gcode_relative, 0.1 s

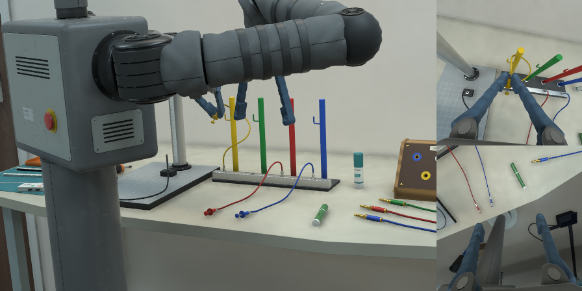R 399 -115 257, 0 0 -100, 20 -98 0, 124. L 550 273 204, 62 29 -73, 43 -90 0, 6. Camera -605 -1347 559, 56 79 -22, 81 -59 -6

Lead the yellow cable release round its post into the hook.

T2 G91 G1 X-2.8 Y-2.7 Z-16.2 A0.9 B-1.9 C0.0 S0.0
